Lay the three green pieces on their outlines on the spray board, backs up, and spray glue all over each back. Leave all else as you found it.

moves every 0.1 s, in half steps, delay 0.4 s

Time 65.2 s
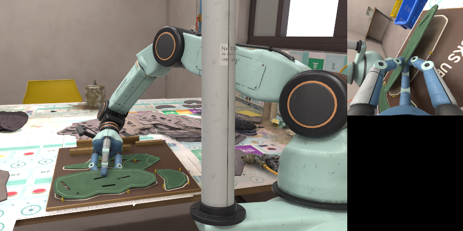C514 R458590434511542410487591540000t500491646i506504646m495504646e505508451

Rt500494501i507504501m491504501
Ri504502501
Rt500501500
hold
hold
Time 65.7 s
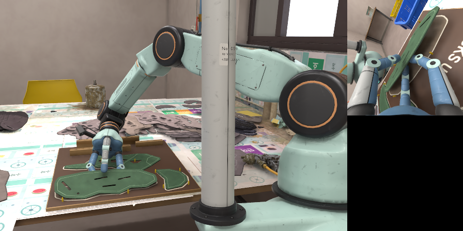C514 R458590434511542410487591540022t500478646i515509646m485509646e505508451

R501498497
R501496497
R501494497
R500494500
R498494504
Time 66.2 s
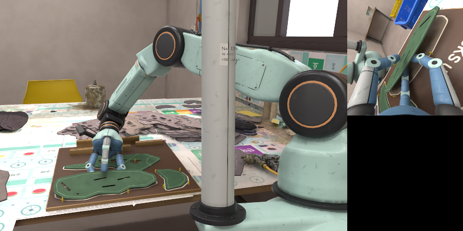C514 R458590434511542410487591540026t500479646i518511647m482511647e505508451

R497494511
R495494515
R495496515
R495500515
R496510512
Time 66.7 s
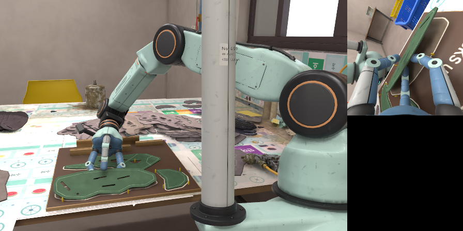C514 R457588434511542410487591540026t500479646i518510647m482511647e505507451

R495518510
R495514515
R492504521
R488484531
R485466537
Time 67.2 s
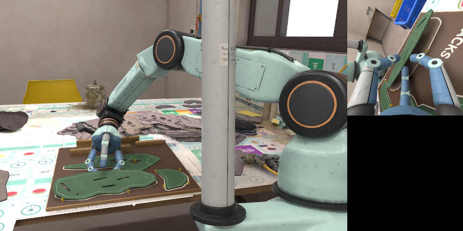C514 R456589438511542410487591540026t500479646i518510647m482511647e505510451

R487462533
R491468524
R494482513
hold
hold
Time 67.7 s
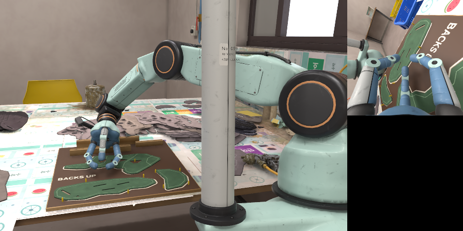C514 R453586445511542410487591540026t500479646i518510647m482511647e505517453

R512498504503504498500t500494500i506503500m495503500
R529492513507510496500t500482500i516509500m484509500
R553484526514518492500t500471500i525514500m475514500
R574480537522526489500t500473500i524514500m476514500
R595474545528532485500
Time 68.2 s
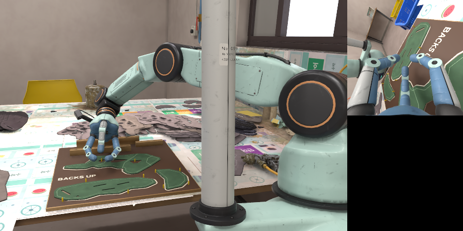C514 R452582448511542410487590541026t500479646i518511647m482511647e505518453

R606472551532534483500
R610470555532536483500
R610470555532536483500
R609472553531536481500
R609472553532538480500
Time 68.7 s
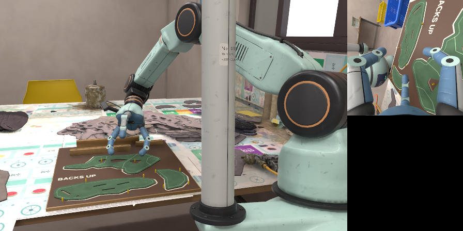C514 R471578457496557418508582557090t500446647i546526647m454527647e519493457

R606480551531534481500
R603488550529532482500
R598498550526530484500
R595506548524528485500
R595512548524526485500
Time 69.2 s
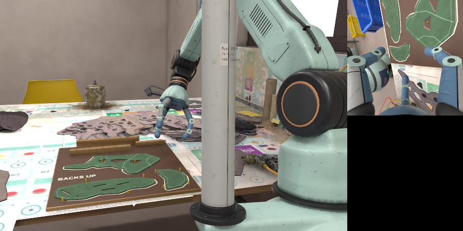C514 R501571473481580443542559569093t500445647i547527647m453527647e543466451

R595516548524526485500
R593516549524526485500
R593516549524526485500
R592516547522526487500
R590516548522526487500
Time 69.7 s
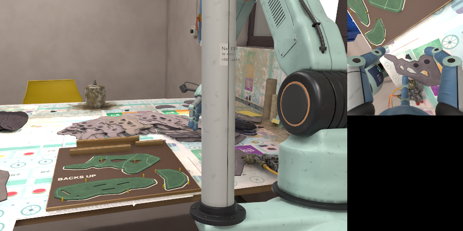C514 R528572487480593469568536564093t500445647i547527647m453527647e557456444

R583516544522524489500
R568514536519520489500
R549508527514514492500
R529506517509510495500
R514504508
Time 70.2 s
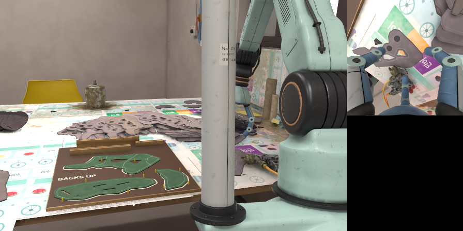C514 R553577500486599493585515550093t500445647i547527647m453528647e565453443

hold
hold
hold
B497498500
B488492500
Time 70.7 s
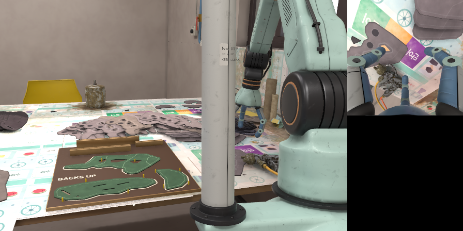C514 R563579506491600503590507542093t500445647i547527647m453527647e568453443

R502498499 B475484500
B463477500
B456471500
B454470500
B456472500
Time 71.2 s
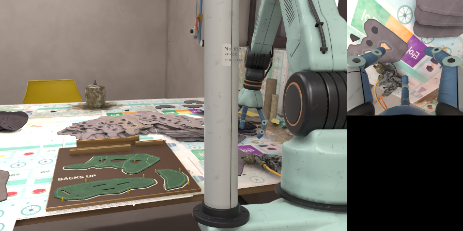C514 R565579503491600503590507542093t500445647i547527647m453527647e570453441

B463476500
B474483500
B485491500
hold
hold
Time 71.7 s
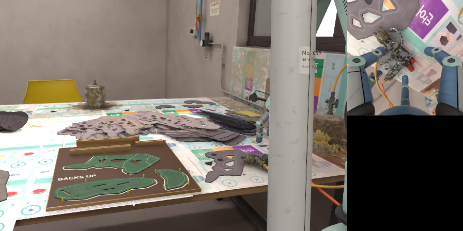C514 R585578482491600503590507542093t500445647i547527647m453527647e588453421

hold
hold
hold
hold
hold
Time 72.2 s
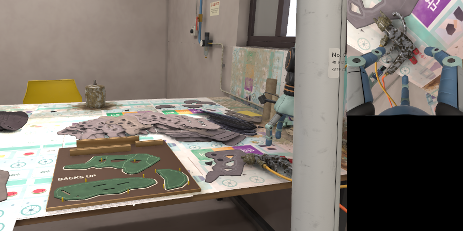C514 R588579477491600503590507542093t500445647i547527647m453527647e594453414

R500506500
R498514501
R498528504
R496538505
R496542505
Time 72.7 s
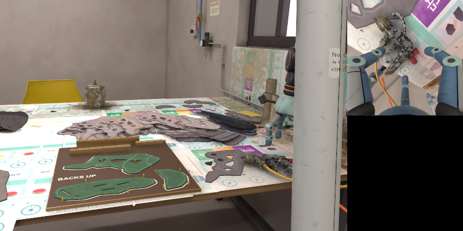C514 R589579477491600503590507542093t500445647i547527647m453527647e594453414

R497540502
R498534501
R500530500
R500524500
R500520500
